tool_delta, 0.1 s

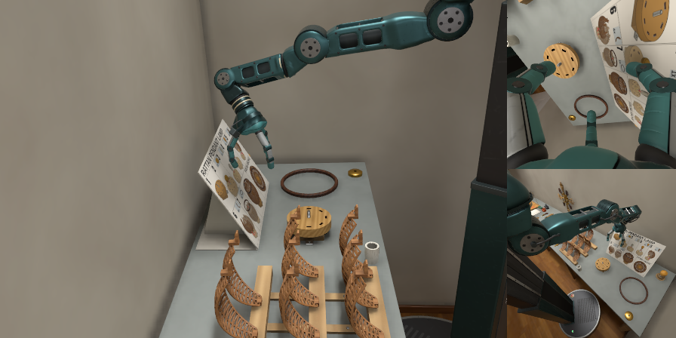R -34 605 1301, 13 99 -3, -55 10 83, 118, tips 0 -69 153, 58 33 153, -58 33 153. Base. Camera 855, -3 44 90, 100 7 0

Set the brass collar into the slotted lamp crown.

R463514521507496514485t500506500i491495500m509495500
